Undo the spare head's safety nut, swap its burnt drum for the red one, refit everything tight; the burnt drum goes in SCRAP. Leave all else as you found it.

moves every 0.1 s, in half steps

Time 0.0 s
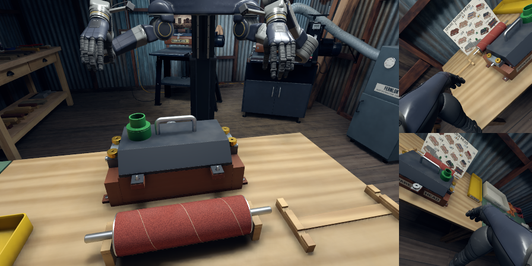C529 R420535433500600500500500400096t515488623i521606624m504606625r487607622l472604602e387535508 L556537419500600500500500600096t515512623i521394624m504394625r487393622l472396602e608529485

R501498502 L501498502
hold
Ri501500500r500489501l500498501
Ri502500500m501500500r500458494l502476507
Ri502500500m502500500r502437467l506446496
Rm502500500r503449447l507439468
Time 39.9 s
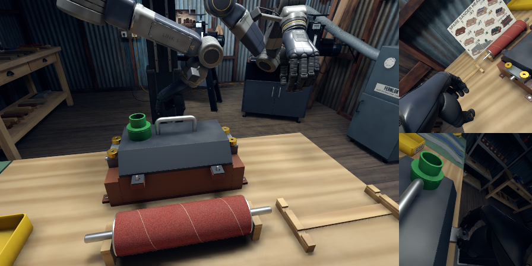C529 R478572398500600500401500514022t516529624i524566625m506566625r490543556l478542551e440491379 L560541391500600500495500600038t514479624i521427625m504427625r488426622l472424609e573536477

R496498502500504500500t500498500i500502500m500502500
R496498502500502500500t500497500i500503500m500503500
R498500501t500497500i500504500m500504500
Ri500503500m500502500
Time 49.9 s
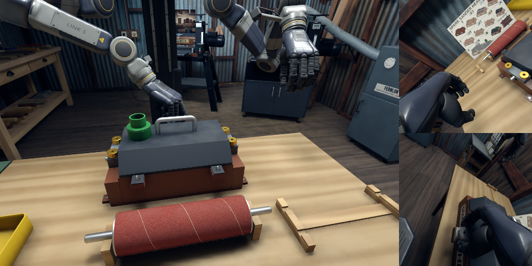C529 R477573398500600500599500484032t515524624i524570626m507571625r490540566l478539560e382490381 L560541391500600500495500600038t514479624i521427625m504427625r488426622l472424609e573537477

R497502503501560502500e484610523
R501500502498588501500
R501498502497602499500e550636523
R501498502498606501500
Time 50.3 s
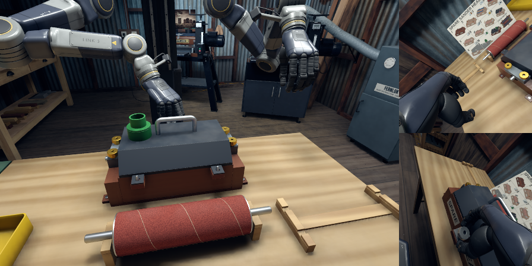C529 R477573398500600501573501432032t515524624i524570626m507571625r490540566l478539560e384517386 L560541391500600500495500600038t514479624i521427625m504427625r488426622l472424609e573537477

R501500502498598501500e599598519
R499502503499582503500t500504500i500495500m500497500
R496502502499546503500t500505500m500501500
R496502502i500494500
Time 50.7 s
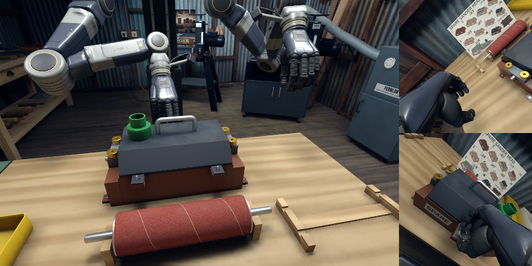C529 R478572398500600500523500403026t515527624i524567626m507569625r490540566l478539560e401533390 L561541391500600500495500600038t514479624i521427625m504427625r488426622l472424609e573537477

Rt500504500i500499500
Rt500503499i499497499m499499500
R496502502t501509498i499494498m499495499r500501498l501500498
Rt501514496i498490497m499492498r500500497
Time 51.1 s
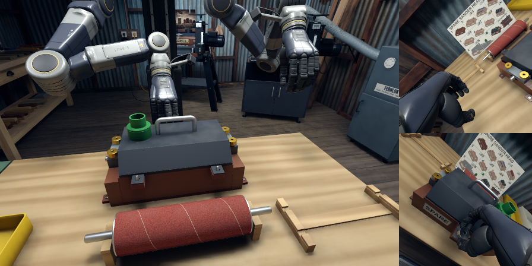C529 R477573398500600500523500403024t515529624i524567626m506568625r490540565l479539559e401534390 L560541391500600500495500600038t514479624i521427625m504427625r488426622l472424609e573537477

R496502502500494500500t501516495i499490497r500500497l501500497
R496500502500464500500m500493498r500500497
R496498502500432500500r500500497l500500498e428436476
R496498500502408499500r500500497l500500498
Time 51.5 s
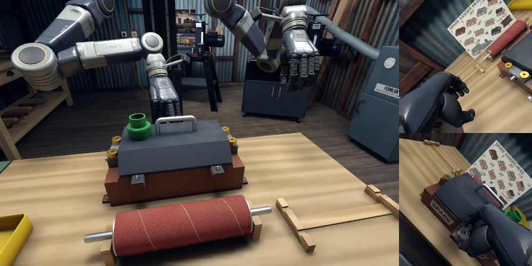C529 R477573398500600500548500412022t516529624i524566625m506567625r490540562l479540556e393527388 L560541391500600500495500600038t514479624i521427625m504427625r488426622l472424609e573537477

R496498502503396501500i498490498r500500497l500500498e410384479
R496498502500394500500
R496498502502398499500t500515496r500501497l500501498e476342471
R496496502502428499500
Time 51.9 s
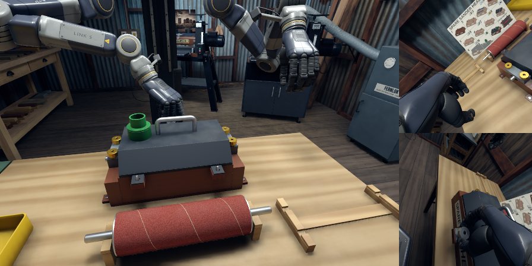C529 R477573398498600500596502471022t515530624i524566626m506567625r490540559l479540554e381498382 L560541391500600500495500600038t514479624i521427625m504427625r488426622l472424609e573537477

R498496501501462497500
R498498501501476497500i498489497r499501499l500501498
R498498501500478500500
R498498501500478500500
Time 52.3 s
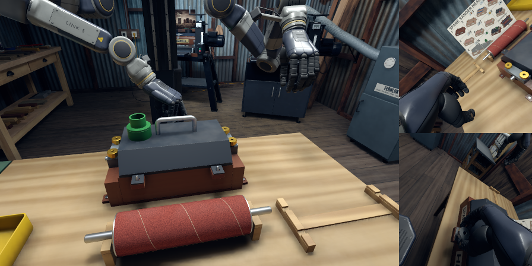C529 R477572398499600500600501494022t515529624i524566626m506567625r490541557l478541551e385484380 L560541391500600500495500600038t514479624i521427625m504427625r488426622l472424609e573537477

R497498503500480500500r500502499
R496498502500480500500
R497498503500478500500e556430497
R498498501500480500500
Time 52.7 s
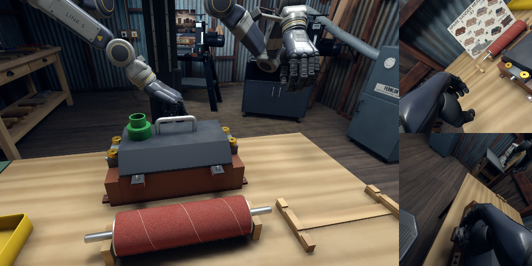C529 R477572398499600501599501510022t515530624i524566626m506567625r490543556l478541551e394471379 L560541391500600500495500600038t514479624i521427625m504427625r488426622l472424609e573537477

R499498498498482501500
R498498501498476501500
R498498501500460500500e425618505
R498498501502444499500e443636510
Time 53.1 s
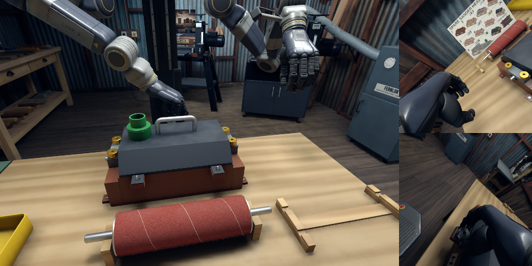C529 R477572398498600500595502531022t515529624i524566626m506567625r490543556l478541551e387482379 L560541391500600500495500600038t514479624i521427625m504427625r488426622l472424609e573537477

R498498501501438497500
R500498500500426500500
R500498500498408501500e562542483
R500500500500394500500
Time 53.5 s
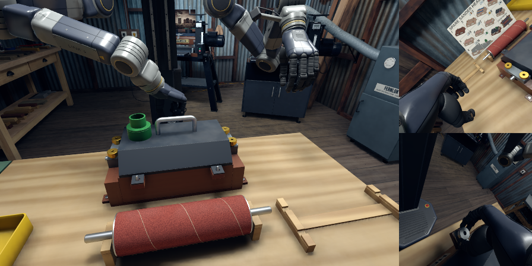C529 R477572398499600500563501577022t514529624i524565626m506567625r490543556l478541551e390498378 L560541391500600500495500600038t514479624i521427625m504427625r488426622l472424609e573537477

R501500502500390500500e602512478
R501498502500390500500e613496482
R501498502500390500500e610488490
R499498503498392501500e613480497
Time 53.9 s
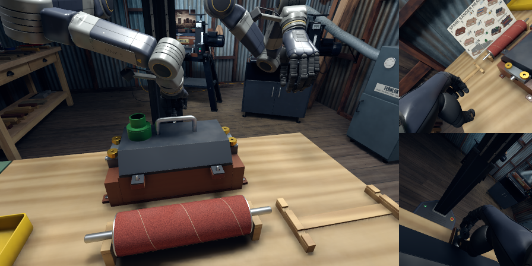C529 R477572397500600501486499599022t514529624i524565626m506567625r490543556l478541551e413499375 L560541391500600500495500600038t514479624i521427625m504427625r488426622l472424609e573537477

R500498504498392501500e605472505
R500498504498390501500e593474511
R500500504500390500500e586476516
R500500504500398500500
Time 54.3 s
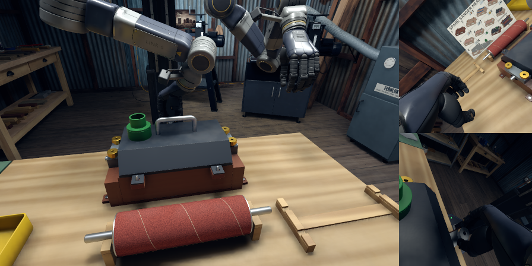C529 R477572398500600501418499557022t515529624i524565626m506567625r490543556l478541551e433494377 L560541391500600500495500600038t514479624i521427625m504427625r488426622l472424609e573537477

R499498503497408499500e550480515
R497498503497436499500
R497498503498472501500
hold
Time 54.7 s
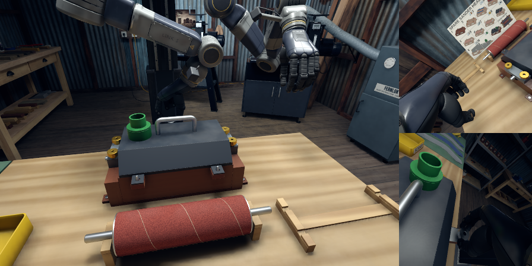C529 R478572398499600500401499514022t515529624i524565626m506567625r490543556l478541551e439491379 L560541391500600500495500600038t514479624i521427625m504427625r488426622l472424609e573537477

hold
R496482502
R495464502499502498500
R477456497499520498500e466474489 Le501502497
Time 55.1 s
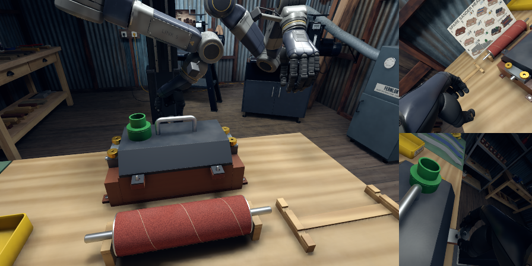C529 R477568398500600500401500514022t514529624i524565626m506567625r490543556l478541551e438489378 L560541391500600500495500600038t514479624i521427625m504427625r488426622l472424609e573537477

R454460490500542500500e439476481 Le505494502
R426476483500560500500e405486479
R405494479500570500500e378496483
R398500478500576500500e363498494
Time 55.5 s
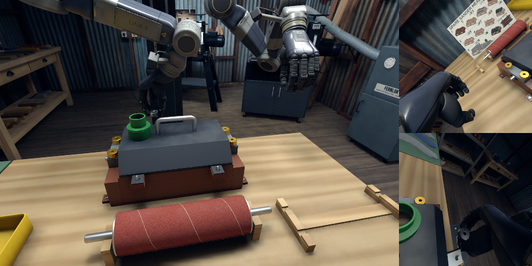C529 R463563394500600500415500553022t514529624i524565626m506567625r490543556l478541551e418486374 L560541391500600500495500600038t514479624i521427625m504427625r488426622l472424609e574536477

R401500479500580500500e356500508 L495498502t501499500i500501500r500501500l500501500
R405502479500582500500e363498522 L484498498m500501500
R409502478500582500500e365496537 L471500493
R413504473498580501500e375498548 L448500486
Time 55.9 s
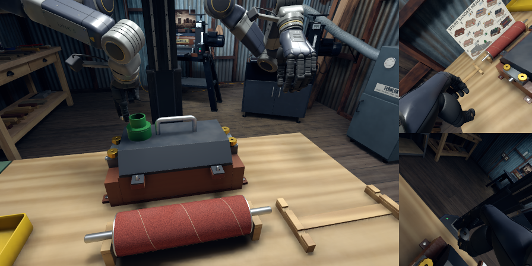C529 R442563389500600500462500593022t514529624i524565626m506567625r490543556l478541551e387485379 L557541390500600500495500600036t515478624i521428625m504427625r488427622l472425609e574536476

R420506468500580500500e390500554 L427500478
R424508464500580500500e402504560 L413502471500502500500e507496433
R429510460500580500500e416506562 L403502469e506496416
R435512453500580500500e429508561 L400502468e500492408
